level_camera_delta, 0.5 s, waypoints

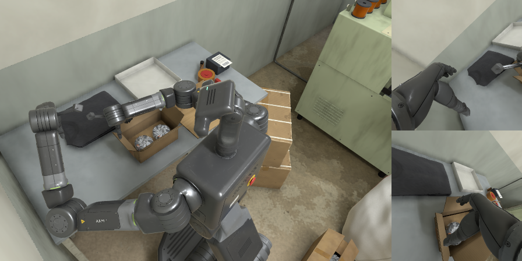R -293 1056 856, 0 100 0, -3 0 100, 96, tips 15 -12 123, 24 105 124, 6 106 125, -10 40 66, -21 39 59. L -471 841 692, -8 98 19, 50 20 -84, 96, tips 15 12 123, 21 -106 124, 4 -106 125, -13 -107 122, -28 -104 102. Base. Camera 2049, 4 78 62, 100 -5 0

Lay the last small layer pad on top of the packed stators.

R576499582500481500465t500524502i500478501m500479500r500500500l500500500 L500500501500500500500 B500500500
